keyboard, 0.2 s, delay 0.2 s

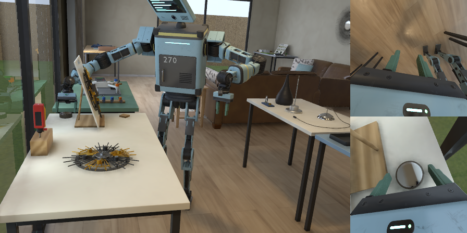R -663 561 2010, 9 75 -65, -99 0 -13, 98. L 303 486 1882, 1 100 0, -82 0 57, 45. Base. Camera 598, 1 27 96, 100 -5 0

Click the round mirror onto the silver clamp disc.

R> f3 x38
